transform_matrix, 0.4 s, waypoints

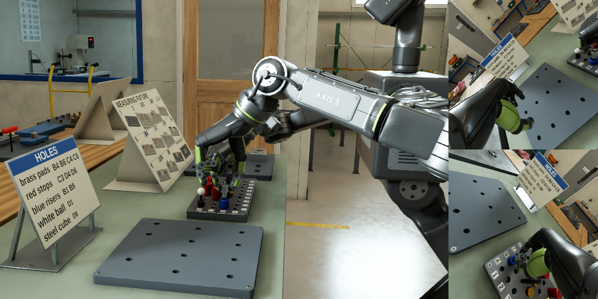R 450 126 64, 0 0 -100, 88 48 1, 6, tips 15 31 124, 16 60 125, 7 45 63, -10 43 56, -22 42 51. L 423 386 156, 0 0 -100, -99 17 0, 28, tips 15 -17 124, 15 -77 125, 6 -43 75, -10 -40 66, -22 -39 60. Base. Camera 296 1172 399, 14 -96 -22, -99 -15 2
right matrix: -0.476 0.879 0.005 0.450 0.879 0.476 0.005 0.126 0.002 0.006 -1.000 0.064; gripper: 0.006; thumb: 0.015 0.031 0.124; index: 0.016 0.060 0.125; middle: 0.007 0.045 0.063; ring: -0.010 0.043 0.056; little: -0.022 0.042 0.051
left matrix: -0.171 -0.985 0.000 0.423 -0.985 0.171 0.002 0.386 -0.002 0.000 -1.000 0.156; gripper: 0.028; thumb: 0.015 -0.017 0.124; index: 0.015 -0.077 0.125; middle: 0.006 -0.043 0.075; ring: -0.010 -0.040 0.066; little: -0.022 -0.039 0.060
base: 0.000 0.000 0.000

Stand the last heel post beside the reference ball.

right matrix: -0.476 0.879 -0.004 0.450 0.879 0.476 -0.001 0.126 0.001 -0.004 -1.000 0.054; gripper: 0.000; thumb: 0.017 0.047 0.119; index: 0.018 0.043 0.119; middle: 0.006 0.044 0.063; ring: -0.010 0.044 0.055; little: -0.021 0.041 0.052
left matrix: -0.171 -0.985 0.000 0.423 -0.985 0.171 0.003 0.385 -0.003 0.000 -1.000 0.156; index: 0.016 -0.078 0.125; little: -0.021 -0.039 0.060
